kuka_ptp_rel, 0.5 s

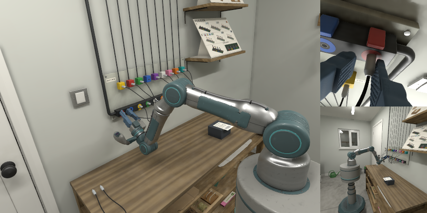R joints -10 69 84 9 -100 -5, 823 95 306, 81 -2 59, 2 100 0, 26. Torso joints 247. Base. Camera -81 679 716, 67 -66 -35, -72 -69 -9

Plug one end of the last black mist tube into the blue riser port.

PTP_REL {A1 -1.65, A2 -1.03, A3 9.46, A4 2.03, A5 -2.63, A6 1.63}
GRIP(21.2)
SET_base({forward -0.3, left 0.0, turn_left 0.03})
